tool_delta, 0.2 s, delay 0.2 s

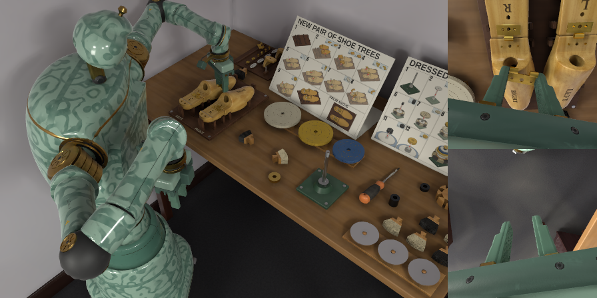R -161 864 702, 0 100 0, 34 1 94, 30. L -66 1008 1338, 0 100 0, -50 0 87, 38. Base. Camera 1982, -4 71 71, 100 6 0

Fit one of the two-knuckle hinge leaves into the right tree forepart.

R500500500 L518474524501500472489 B500500500
